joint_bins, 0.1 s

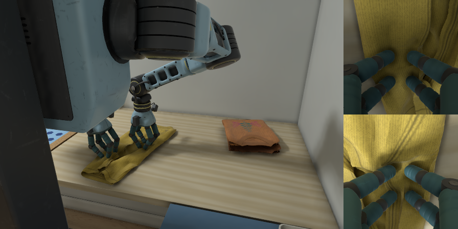R joints 78 18 -112 91 -103 65 -1, 418 -35 23, 0 0 -100, -20 -98 0, 9, tips 18 -13 130, 19 12 130, -19 13 130, -19 -13 130. L joints 74 40 -115 117 -115 50 -14, 328 66 23, -3 -27 -96, -13 -95 27, 14, tips 18 15 131, 19 -15 131, -19 -15 131, -19 15 131. Torso joints 756. Base. Camera -328 -364 465, 89 27 -38, 28 -96 -2

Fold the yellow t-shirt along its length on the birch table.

130 130 128 133 128 129 130 24 128 128 128 128 128 128 128 128 128 128 128 128 130 131 129 132 130 130 128 58 128 128 128 128 127 128 128 128 128 128 128 128 128 128 128 128
